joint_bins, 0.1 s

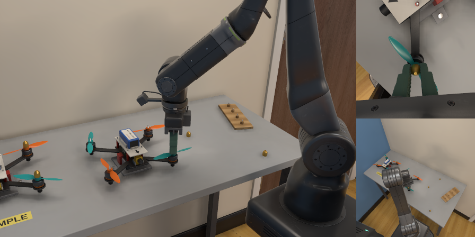R joints -45 28 106 0 47 170, 376 226 75, 0 0 -100, 82 -57 0, 14. Torso joints 417. Camera -379 734 624, 74 -51 -45, -56 -83 3

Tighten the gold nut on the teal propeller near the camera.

128 128 128 128 128 128 83 128
